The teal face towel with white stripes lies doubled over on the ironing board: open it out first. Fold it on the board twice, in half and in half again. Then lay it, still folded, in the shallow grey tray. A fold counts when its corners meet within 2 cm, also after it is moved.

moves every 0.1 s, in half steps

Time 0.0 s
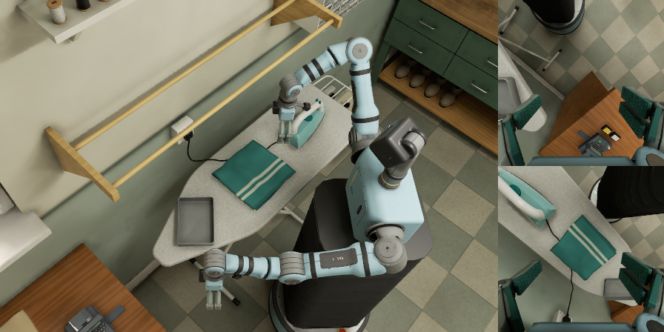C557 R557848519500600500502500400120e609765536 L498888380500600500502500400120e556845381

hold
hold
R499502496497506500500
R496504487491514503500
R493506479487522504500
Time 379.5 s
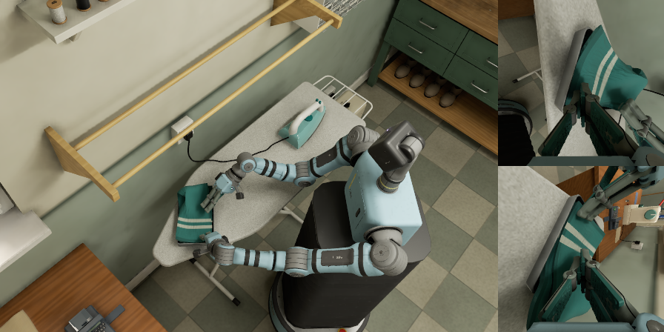C557 R490903465439564453449423461000e582885492 L490913437471574560468433567000e566865395

hold
hold
hold
hold
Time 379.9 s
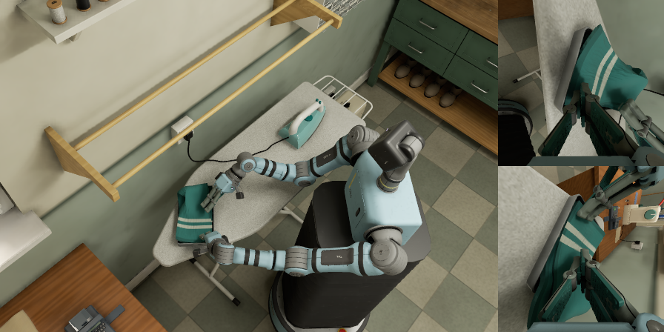C557 R490903465439564453449423461000e582885492 L490913437471575560468433568000e566865395

hold
hold
L500502500
L499506499501500499500
hold
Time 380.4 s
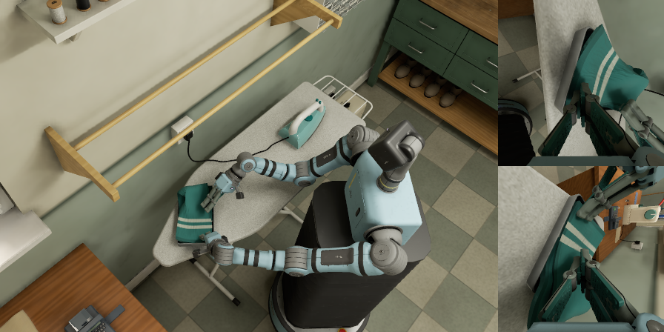C557 R490903465439564453449423461000e582885492 L490914437472574560468433567000e565865395

hold
L501500499
hold
hold
hold
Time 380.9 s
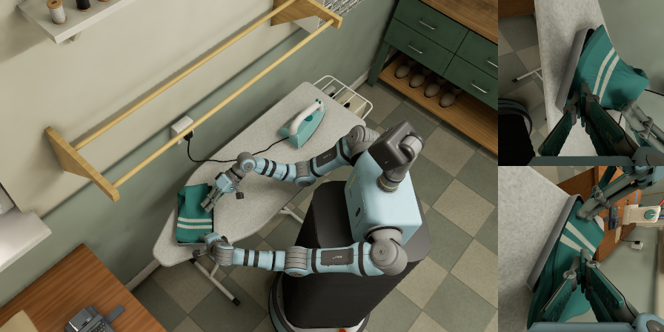C557 R490903465439564453449423461000e582885492 L490914437472574560468433567000e565865395

hold
L500502500
L501502501501500501500
L501502501
hold
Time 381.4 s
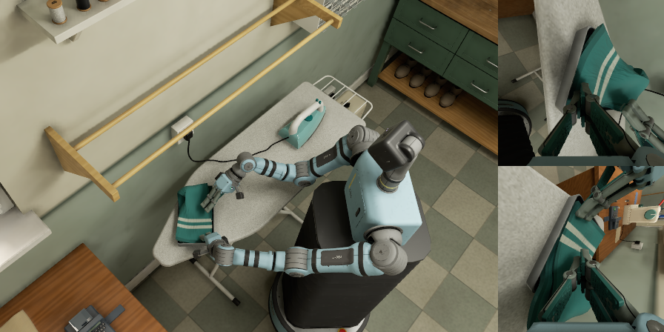C557 R490903465439564453449423461000e582885492 L490914437471574561468433567000e566865395

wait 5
L500502500
L500502500497500500500
hold
hold
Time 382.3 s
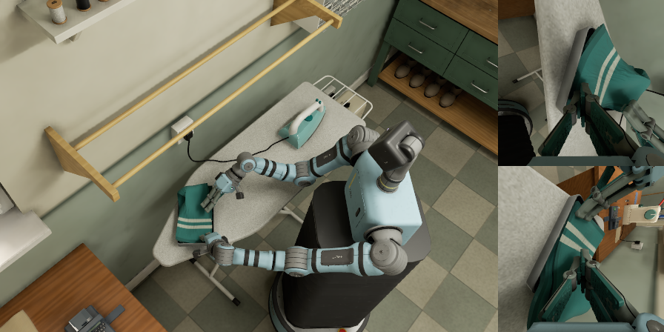C557 R490903465439564453449423461000e582885492 L490914437471575560468433567000e566865395

hold
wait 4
L500504500501500499500
L501506499
hold
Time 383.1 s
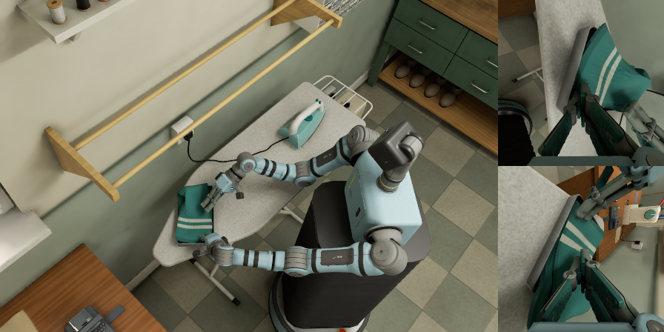C557 R490903465439564453449423461000e582885492 L490915437472574560468433567000e565864395

hold
hold
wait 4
L499480499
L497460500501498501500
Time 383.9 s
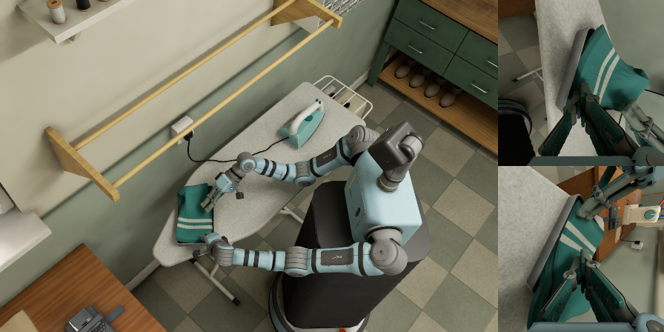C557 R490903465439564453449423461000e582885492 L490914437472574560468433567000e566865395

L489454497508494506500
L482458492515490507500
L476468490518488510500
L472478491520486512500
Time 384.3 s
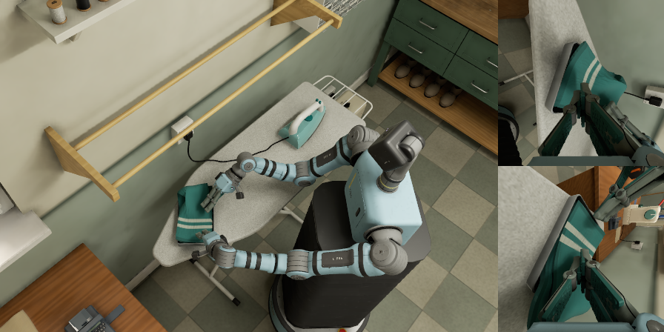C557 R490903465439564453449423461000e582885492 L486905435463566565467425558000e567867393

L470488492520486512500
L469494494520486512500
L470498495520488512500
L473498495518488513500
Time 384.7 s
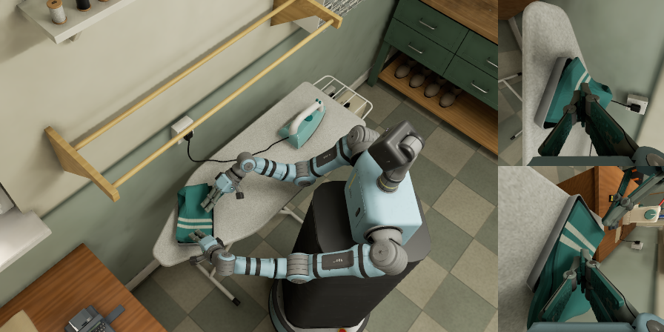C557 R490903465439564453449423461000e582885492 L480904434453555569469417546000e567868390

L482498495511490509500
hold
hold
hold
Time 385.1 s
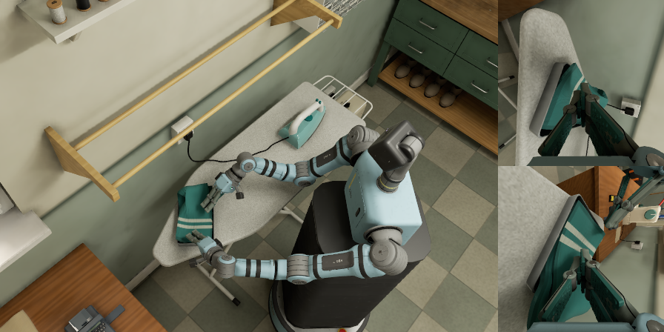C557 R490903465439564453449423461000e582885492 L478904434448550569470413540000e567869390

R481498480499504499500 L509500483
R461498459499508499500 L515500464
R452498446501510499500 L515500452
R450500445501512499500 L515500452501502501500
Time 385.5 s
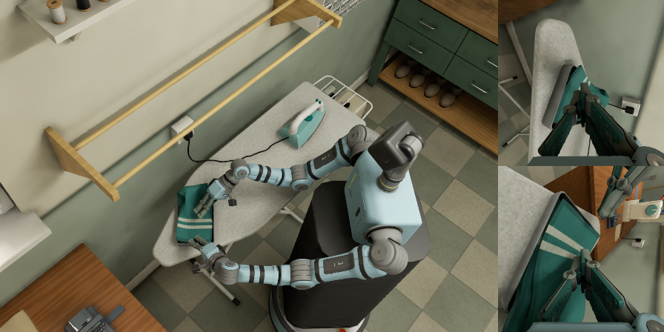C557 R484903458438565456447424463000e577882485 L480904428448550569470414540000e570872387

R453502448501510499500 L517500454
R453506448500508500500 L517500459
R456508448501508501500 L510500476
R457510452501508501500 L504498490
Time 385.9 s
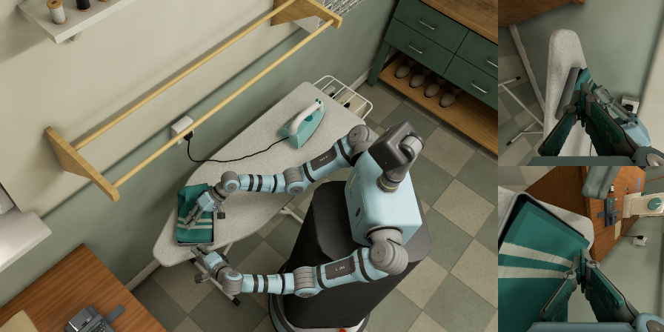C557 R473905446436566460444425466000e570874477 L483904420448550570471413540000e573876381

R473516468
R490518487 L500500500
R500512500499502501500
hold
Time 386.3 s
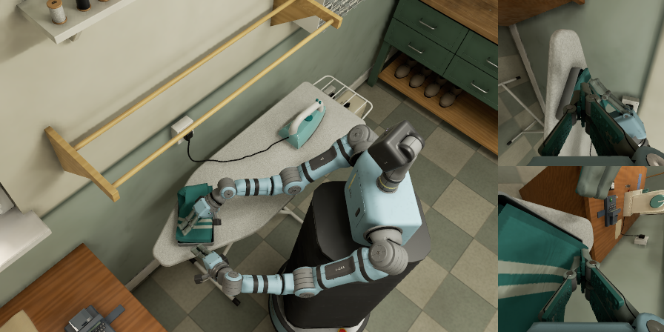C557 R470908443435565461443424468000e567870475 L483904420449550570471413540000e573876381

R501502501
hold
R503502500
R511508500503500500500
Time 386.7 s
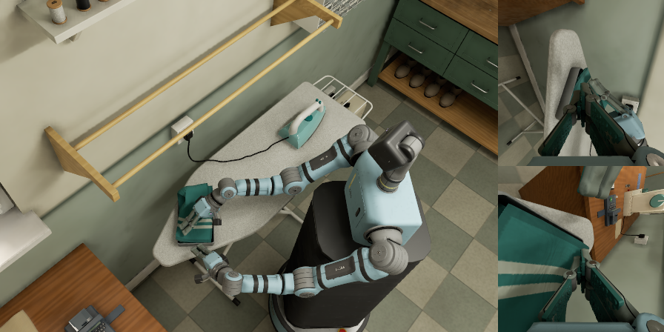C557 R470908443435565461443424468000e567870475 L483904420449550570471413540000e573876381

R521516499
R517518498
R507516499
R500514500
